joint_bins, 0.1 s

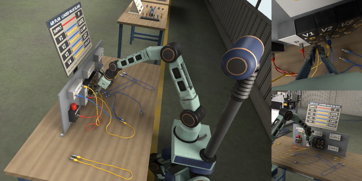R joints 31 30 14 97 6 26 -25, 641 -180 85, 49 -1 -87, -1 -100 0, 12. Torso joints 298. Base. Camera 290 886 955, 6 -81 -59, -98 -15 11

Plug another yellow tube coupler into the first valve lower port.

127 129 128 126 128 128 129 1 128 128 128 128
